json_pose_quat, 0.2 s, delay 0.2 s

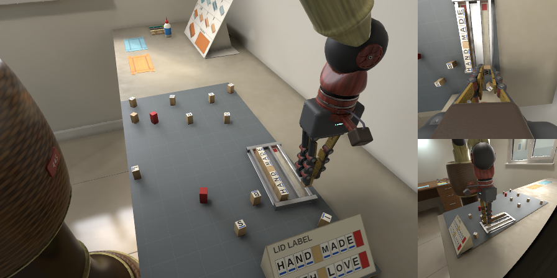R 730 -78 98, 0 0 -100, 100 2 0, 17. Camera 443 -407 522, 14 75 -65, 98 -20 -2
{"arm": {"position": [0.730, -0.078, 0.098], "rotation": [0.001, 0.700, 0.714, -0.001], "gripper": 0.017}}

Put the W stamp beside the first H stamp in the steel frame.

{"arm": {"position": [0.730, -0.080, 0.073], "gripper": 0.014}}
